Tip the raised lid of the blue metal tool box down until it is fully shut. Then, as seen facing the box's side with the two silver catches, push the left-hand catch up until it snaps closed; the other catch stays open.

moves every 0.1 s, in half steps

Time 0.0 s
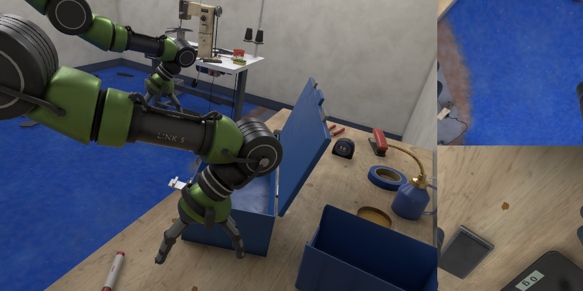C529 R505613352500600500598500522126t500425646i512574647m488574647e443527338 L463614502500600500403500478126t500575645i512426647m488426647e409529464

R496498499t500501500i500499500m500499500 L497498497
R502498501502500492500t500509500i500491500m500491500
R510500501505500483500t500512500i500488500m500488500
R510496501507500471500t500511500i500489500m500489500
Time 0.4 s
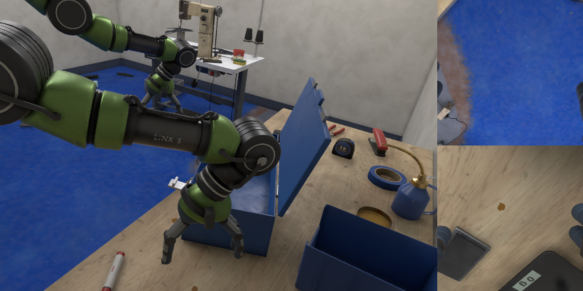C529 R507614353505600501597495522112t500435646i512564647m488564647e441529338 L463614502500600500403500478126t500575645i512426647m488426647e410529464

R504488499510502461500t500510499i500490499m500490499 L496496499
R494470500513504458500t500511500i500489500m500489500
R484454499516506455500t500511500i500489500m500489500
R482436503520506456500t500512500i500488500m500488500
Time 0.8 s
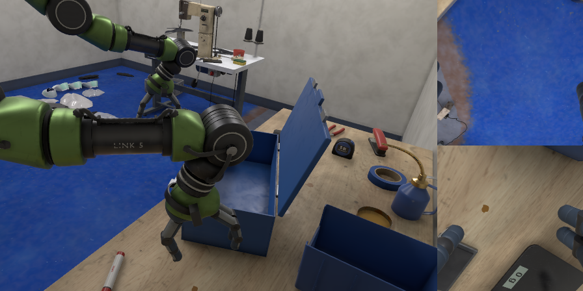C529 R507609353528596508594471519087t500447646i512552647m488552647e426541334 L463614502500600500403500478126t500575645i512426647m488426647e409529464

R487424509522508456500t500511500i500489500m500489500
R502408521523510459500t500511500i500489500m500489500
R515396534524512461500t500511500i500489500m500489500
R525386547524512468500t500508499i500494499m500494499
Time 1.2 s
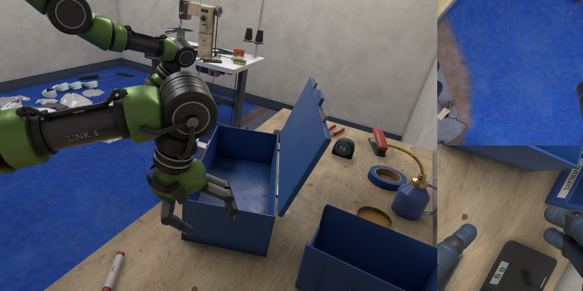C529 R508594357549585517586449509062t500460646i512539647m488539647e412548331 L463614502500600500403500478126t500575645i512426647m488426647e410528464

R533384556525512474500t500503500i500497500m500497500
R541384563523512478500t500507499i500495499m500495499
R548388567520512481500t500516497i500487498m500487498
R554392569517510484500t500505500i500496500m500496500
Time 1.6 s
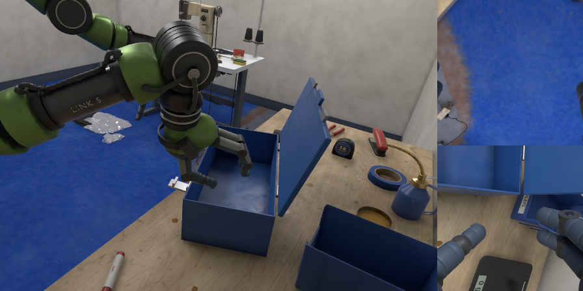C529 R515576367560576523579439496042t500471644i512530645m488530645e413547332 L463614502500600500403500478126t500575645i512426647m488426647e410528464

R560398571514510488500t500496501i500502501m500502501
R570404572513510491500
R578412572511510493500
R587420571508508494500
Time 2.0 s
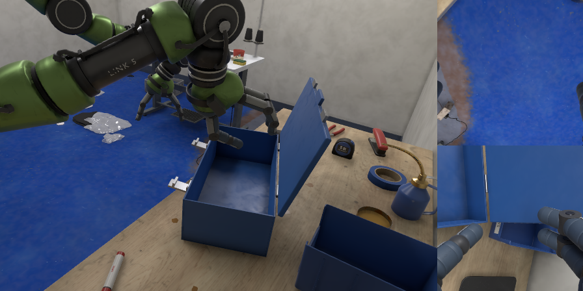C529 R527561379565572524575435488053t500464646i512535647m488535647e424541338 L463614502500600500403500478126t500575645i512426647m488426647e410528464

R597430567506506495500
R605442561504506499500
R609458552
R605472538501504502500
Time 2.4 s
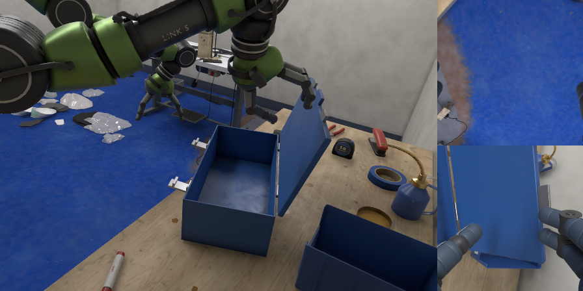C529 R544552389567571524575435484054t500464646i512535647m488535647e440528345 L463614502500600500403500478126t500575645i512426647m488426647e410528464

R593488524499502504500
R576496513499502504500
R559504505499502504500
R540504500
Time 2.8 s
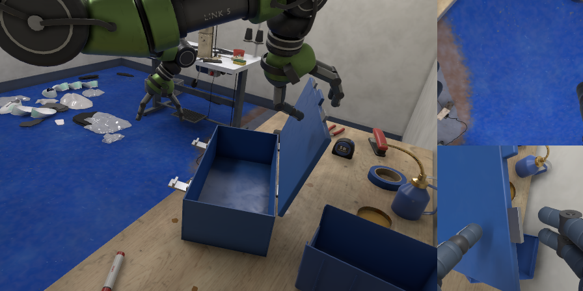C529 R557552392565573522576437484054t500464646i512535647m488535647e451514349 L463614502500600500403500478126t500575645i512426647m488426647e409529464

R520502498499500502500
hold
hold
hold
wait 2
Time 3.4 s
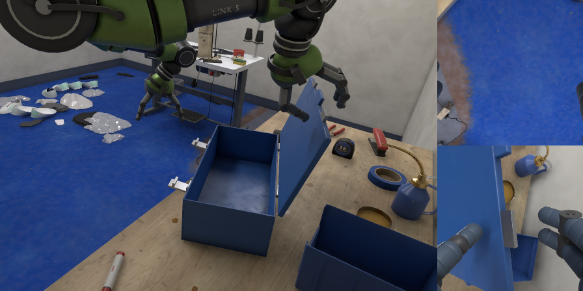C529 R559552392565573522576437484054t500464646i512535647m488535647e454510349 L463614502500600500403500478126t500575645i512426647m488426647e409529464

hold
R495496496
hold
hold
R497498497
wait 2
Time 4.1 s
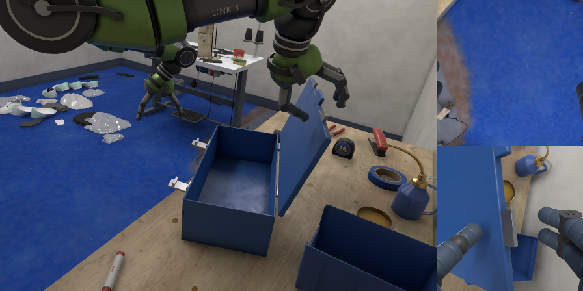C529 R559552392565573522576437484054t500464646i512535647m488535647e454510349 L463614502500600500403500478126t500575645i512426647m488426647e409529464

R499502498
R506520495
R510540495t500501500i500499500m500499500
R499552496
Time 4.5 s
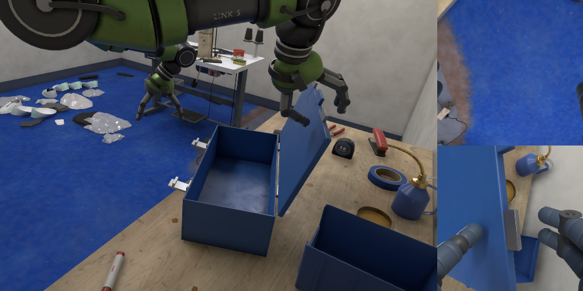C529 R560556392565573522576438484053t500464646i512535647m488535647e455509349 L463614502500600500403500478126t500575645i512426647m488426647e409529464

R481550500499498498500t500504500i500496500m500496500
R450526506495494494500t500505500i500495500m500495500
R424500510494490492500t500505500i500495500m500495500 L497496497501500498500t500496500i500504500m500504500
R401482516492488491500t500505500i500499500m500495500 L500496500505502489500t500488500i500512500m500512500
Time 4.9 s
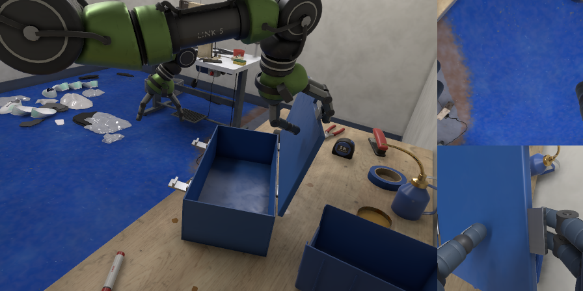C529 R555560393565572523575436487046t500468646i512532647m488531647e449517349 L463614502500600500403500478126t500574646i512427647m488427647e409529464

R388482524490488491500t500506500m500494500 L501494502511504478500t500488500i500512500m500512500
R386494545490488491500t500502500i500499500m500498500 L497484497514508469500t500489500i500511500m500511500
R390506565490488491500t500506498i500494499m500495499 L491474487514512462500t500498500i500501500m500501500
R399518584492488493500t500515495i500485497m500488497 L494466471508518459500t500487501i500510501m500510501
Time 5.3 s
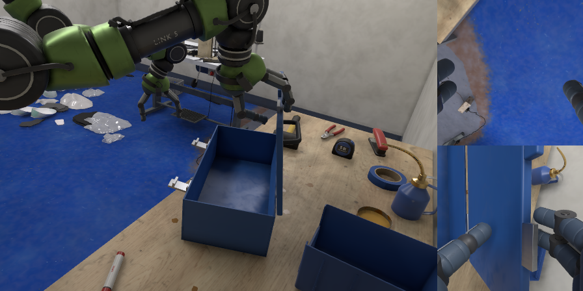C529 R535559401568570524572431496036t500474645i512529647m488526647e436530350 L463611502517598506403518483105t500562646i512439647m488439647e399538458

R410526596493488496500t500521492i500481495m500484495 L504464459502524459500t500496500i500504500m500504500
R421538601492490498500t500498501i500499500m500500501 L518466449497528461500
R430550600493490496500t500490504i500504502m500506502 L530472442492532464500t500496500i500503500m500503500
R427560595493490496500t500485506i500508503 L539480441490532464500t500484500i500511500m500511500
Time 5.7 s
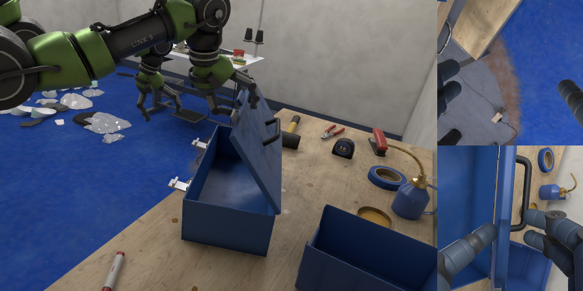C529 R522566417568569524571429504028t500476645i512522646m488522646e428533356 L467606494538592500408538497092t500555646i512445647m488445647e387546451

R422564585494488494500t500490503 L543486440490534464500t500497500i500502500m500502500
R422578564494488494500i500501500 L544490438490532464500t500505499i500497499m500497499
R426590542492488493500t500499500 L546490439490534464500
R436598524492488493500t500502499 L547494437490532464500
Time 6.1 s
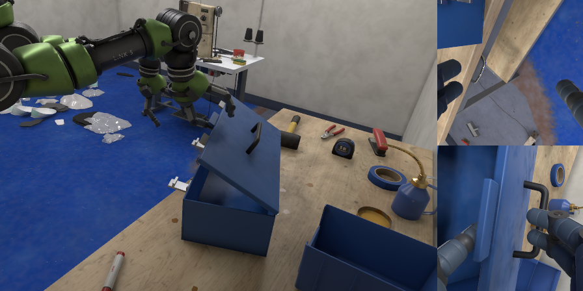C529 R511579428569568525568427511039t500468647i512524646m488524646e420537359 L475605484554583487418556511093t500555646i512445647m488445647e383548447

R443596514492488493500t500505499 L550496438490532464500i500498500m500498500
R455588509494488494500t500506498 L551500436490532464500
R465578506493490496500t500506498 L553502437490532464500t500501500
R474568503493492496500t500506498 L555504435490532464500
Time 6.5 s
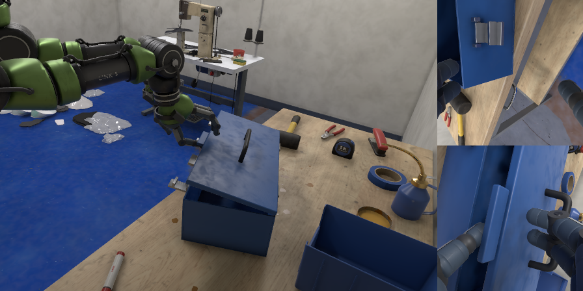C529 R504592430569567527565426518035t500471646i512524646m488524646e414540358 L482605475565571473431570519095t500556645i512444647m488444647e382549446

R483558501493494496500t500506499 L555506435490532464500
R490548499494494498500 L558508434490532464500
R494540500496494499500 L557510436490530465500
R496532499496496499500 L551512442492524470500
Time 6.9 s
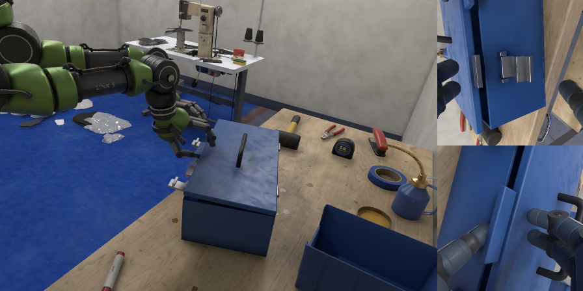C529 R502602430569567527563426523032t500475645i512524646m488524646e414540359 L493606463572554456453584526096t500557645i512444647m488444647e384548446

R498528499496496499500 L541510454492518477500
Rt500503500 L526506470496512486500
R499508498 L511502485
Rt500499500
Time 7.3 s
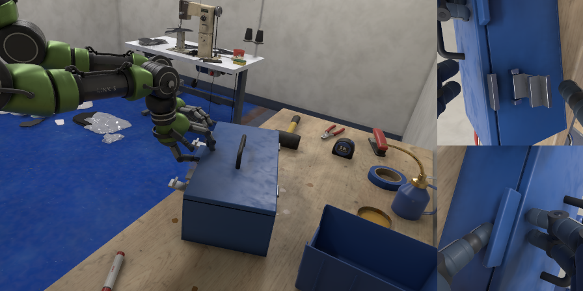C529 R503605431569567527562426525029t500478645i512524646m488524646e414539359 L498607458572547449461588527096t500557645i512444647m488444647e387547446

Rt500498500
Rt500497500
hold
L499498498
hold
L497496495
hold
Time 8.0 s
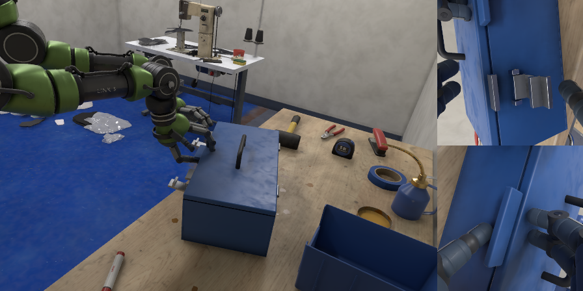C529 R503605430569567527562426525032t500475645i512524646m488524646e414539359 L498607458572547449462588527096t500557645i512444647m488444647e387547446

hold
hold
hold
R497504497 L501476496
R497510497 L506454495
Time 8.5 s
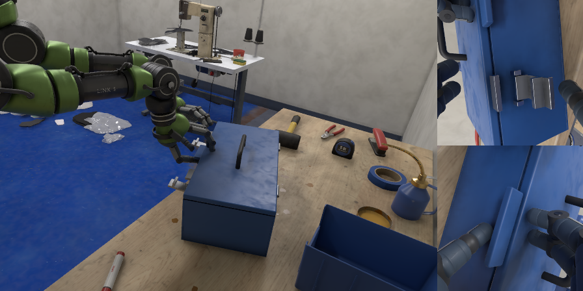C529 R503605430569567527562426525032t500475645i512524646m488524647e414539359 L498606458572547449461588527096t500557645i512444647m488444647e387547446

R497518497 L509432497
R497528497 L512428495
R497538497 L521430494
R497544497 L530442492t500499500
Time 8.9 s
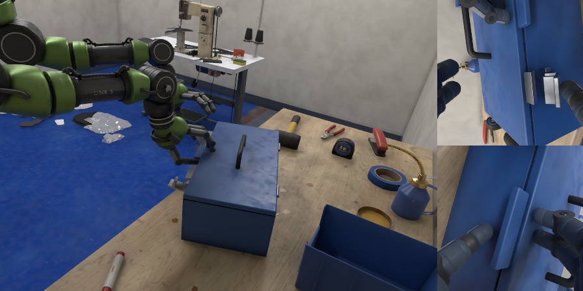C529 R502607430571565528560424524038t500475645i512530646m488530647e414539359 L500594457572547450462588527097t500558645i512444647m488444647e387547446

R499548498i500494500m500494500 L538456493
R501548498i500491500m500491500 L541472496
R501544498i500487500m500487499 L541488496
R500542500i500484500m500484499 L541496496
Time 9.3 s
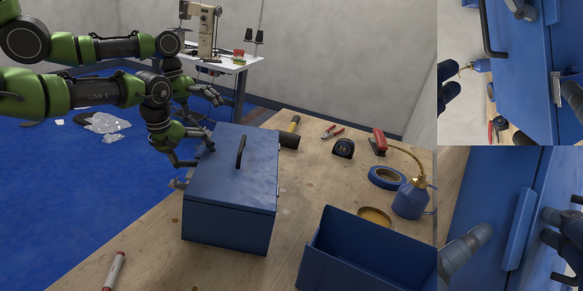C529 R501608430573563528558422523045t500475645i512536647m488536647e413540359 L505589456572547450461588527098t500559645i512444647m488444647e392544447

Ri500481499m500480498 L543500496
Ri500477498m500477498 L545502495t500497501
Ri500473497m500474497 L539504495t500495502
Ri500470495m500470495 Lt500493502
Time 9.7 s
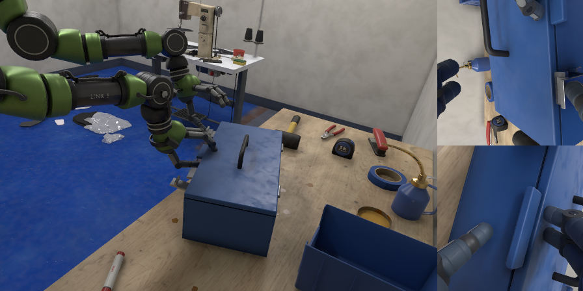C529 R502609431573563528558422522047t500475645i512539649m488538648e414540360 L508589456571549450459587527102t500563644i512444647m488444647e396542448

Ri500467494m500468494 Lt500491502
R493536496i500466493m500466493 L519506493498500493500t500490503
Ri500464491m500464491 Lt500489503
Ri500463490m500463490 Lt500489503
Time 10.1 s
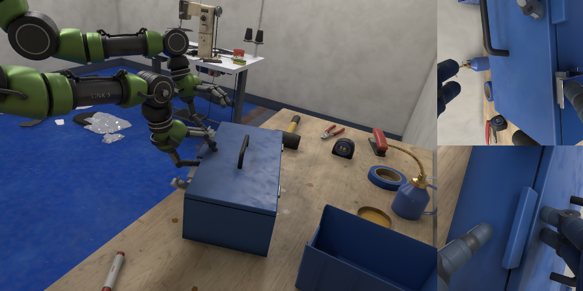C529 R502608431573562528558422522043t500475645i512535649m488535648e414539360 L509589456571550451458587528100t500561645i512444647m488444647e397542448

R491540495i500462489m500462489 Lt500488503
Ri500461488m500461488 Lt500488503
Ri500461487m500461487 Lt500487503
R487536494i500460486m500460486 L512504495t500487502
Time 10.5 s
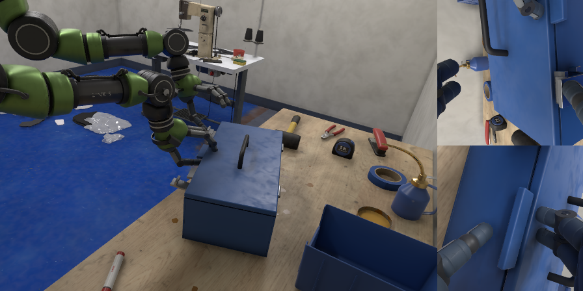C529 R503607431573562528558421522040t500475645i512532648m488532648e414539360 L509589456571550451458586528099t500560645i512444647m488444647e397542448

R485516493i500460485m500460485 L496504499t500486502
R479498494t500492500i500468487m500468487 L473504506t500486502
R462488493t500486500i500476489m500476490 L446502513t500487502
R440482490i500483491m500483491 L422496522
